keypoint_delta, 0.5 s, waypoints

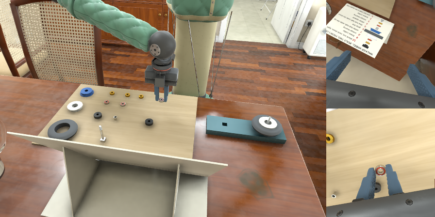R 0 500 666, 0 100 1, 98 0 -17, 21. L 233 67 464, -35 90 -27, 94 33 -12, 110. Camera 578, 1 64 77, 100 -1 0

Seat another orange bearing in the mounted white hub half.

R680463447506500498494500500 L501500501500499499500499499
